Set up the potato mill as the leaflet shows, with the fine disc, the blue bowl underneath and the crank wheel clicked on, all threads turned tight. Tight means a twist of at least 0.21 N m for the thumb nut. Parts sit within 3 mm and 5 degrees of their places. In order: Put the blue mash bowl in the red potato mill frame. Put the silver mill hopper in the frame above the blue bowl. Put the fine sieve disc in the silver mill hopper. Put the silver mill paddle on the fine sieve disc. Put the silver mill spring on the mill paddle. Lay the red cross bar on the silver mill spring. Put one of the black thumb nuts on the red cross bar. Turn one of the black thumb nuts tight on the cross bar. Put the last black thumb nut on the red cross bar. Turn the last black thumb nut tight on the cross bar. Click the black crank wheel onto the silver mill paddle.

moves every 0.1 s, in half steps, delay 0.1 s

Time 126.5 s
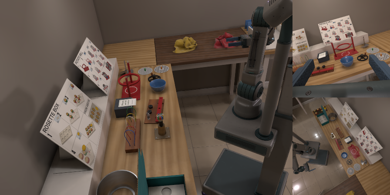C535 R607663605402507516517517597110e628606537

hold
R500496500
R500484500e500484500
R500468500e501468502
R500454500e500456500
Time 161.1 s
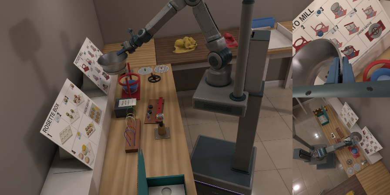C535 R431665616417552521546542578005e554588605

R530542612498518501500
R533554596498516501500
R536566578499512503500
R540576560499510503500e513550585
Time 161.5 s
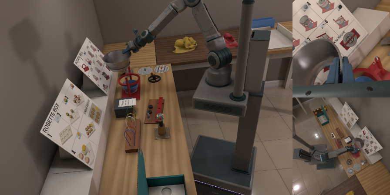C535 R437674638420552530555542572005e556593617

R541582543498508501500e512556584
R538582526498506501500e513562583
R533574513e512564576
R528562504498502501500e509556559
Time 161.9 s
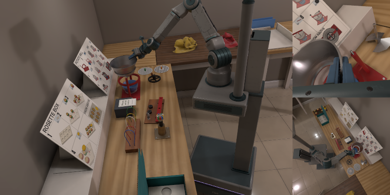C535 R445691646422552534558542569005e558604634

R519540501e507536535
R511524496e501522518
Re500510507
hold
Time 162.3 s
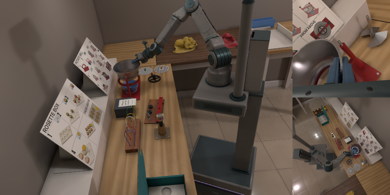C535 R449699646422552535559542569005e560612642

R500498500
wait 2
R500502500
R499508498497500502500
R499514498
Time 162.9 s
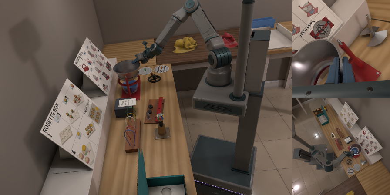C535 R449700646422552535559542569005e560612643

R499518498498500504500
R499522498498500504500e500532523
R499522498e502536527
R499522498e502536527
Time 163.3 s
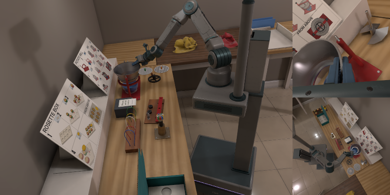C535 R448704646421551534558544568005e559617646

R502522499e502534524
R502520499e501528518
R502516499e501522513
R500508500498500501500e500514507
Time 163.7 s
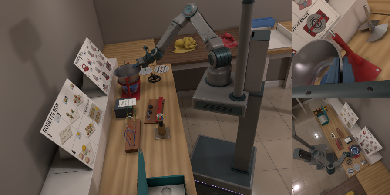C535 R448709646421551534558544568005e559623651

R500504500e500508504
Re499504503
hold
hold
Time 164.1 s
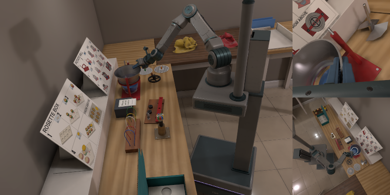C535 R448710646421552534558544568005e559625651

hold
R500500500
R500502500500500500521
hold
hold
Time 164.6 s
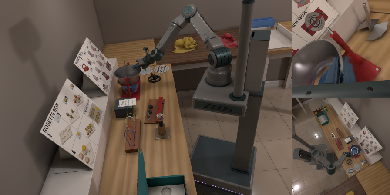C535 R448710646421552534558544568023e558625652

hold
hold
R503498501
R505490504
R508476509
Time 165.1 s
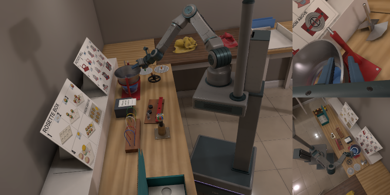C535 R448710646421552534558544568026e559625652

R510464513
R513456514
R514454515
R513462514
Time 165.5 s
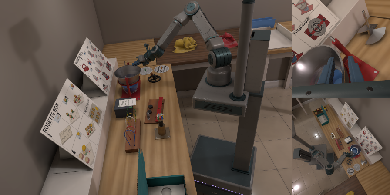C535 R450703648421552534558544568026e563619649

R508474509
R503488505
hold
hold
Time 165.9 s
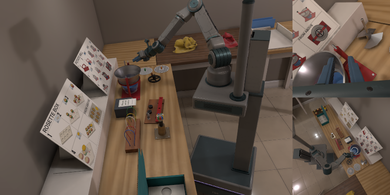C535 R452698650421552534558544568026e566614647

R503502505502496496500
R506506515507492492503
R512512532513484483500
R516522547517476474500
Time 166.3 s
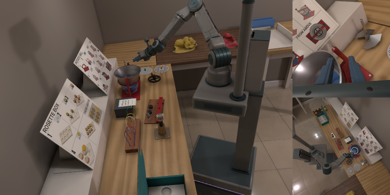C535 R453699652422554532557540572029e567613646

R521530560522466466500
R523540568525460463500
R523548572525456463500
R521554571524456461503
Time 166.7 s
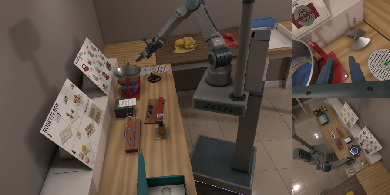C535 R457705665430567524544515589029e564608641

R519558565518462459500
R516556560514468457500
R515554554509472456500
R516552551505476453500e410540473
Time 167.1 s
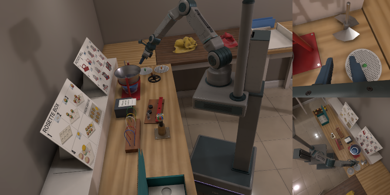C535 R461717678446583515519494598032e550609636

R516550547501478453500
R516550547499480454500
R513548543495482456500
R513546539492484458500
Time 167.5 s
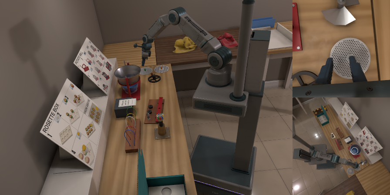C535 R463727688473596509501491600032e534620633

R511538531491486464500
R510530524492490470500
R507520517495494480500
R506512510497496488500
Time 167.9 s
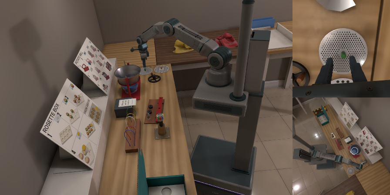C535 R465734694496600501490498600032e524638636

R502504503497498495500
R500502500
hold
hold
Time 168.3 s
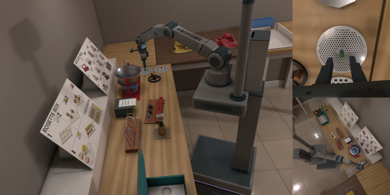C535 R466735695500600500489500599032e522644637

R500504500
R498508501
R498516501
R498522501
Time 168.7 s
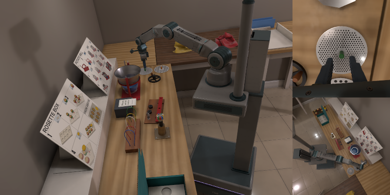C535 R466737695500600500489500599032e522644637

R498528501
R498530501
R500528500
R500522500
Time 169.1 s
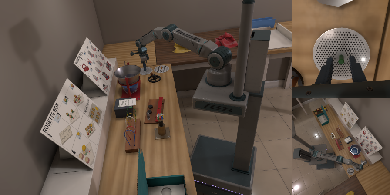C535 R465742696500600499489501599032e521648638

R500514500
R500508500
R500504500
hold
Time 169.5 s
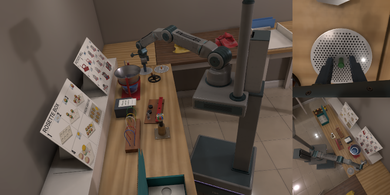C535 R465745696500600500489500599032e521650639

hold
hold
R500498500502500499468
hold
hold
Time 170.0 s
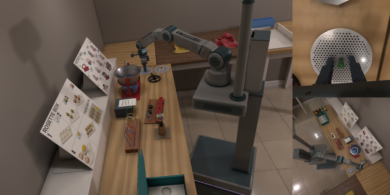C535 R465745696500600500489500599017e521650638

hold
R500496500
R500492500
R501478497
R501460495500498500500
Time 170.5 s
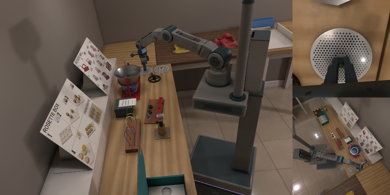C535 R465745696500600500489500599011e521650638

R501436490
R501416481500496500500
R500402468500494500500
R502394452500492500500
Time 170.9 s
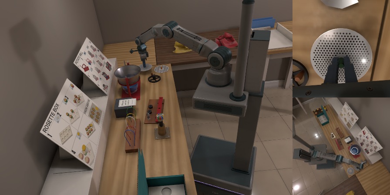C535 R465733693500600500488500599011e522640635

R504392440499492498500
R503394429499492498500e525408451
R500402421499490498500e527414447
R496408414500488500500e527420443
